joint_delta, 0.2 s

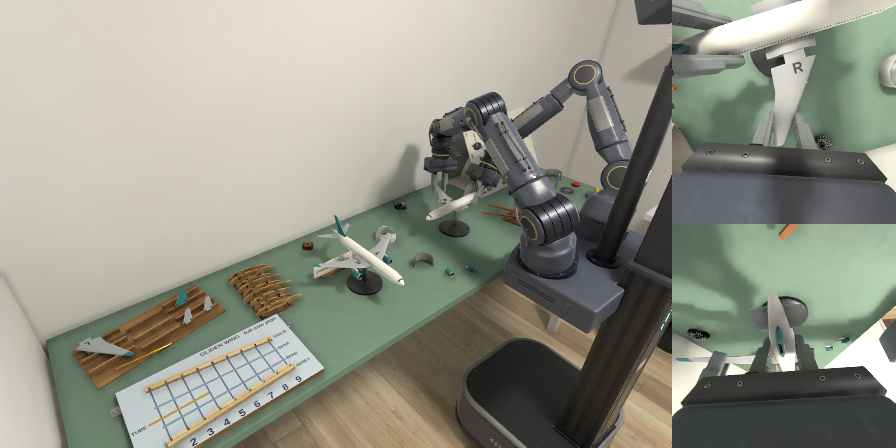R joints -8 42 10 107 20 29 86, 431 34 104, -1 60 -80, -100 -3 0, 31. L joints -20 56 -4 69 -19 73 8, 540 76 111, -15 9 -98, 33 94 4, 28. Torso joints 511. Base. Camera -393 1191 848, 70 -48 -53, -58 -82 -1

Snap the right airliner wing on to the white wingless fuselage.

R500501500500500499500469 L499498500507500498502490
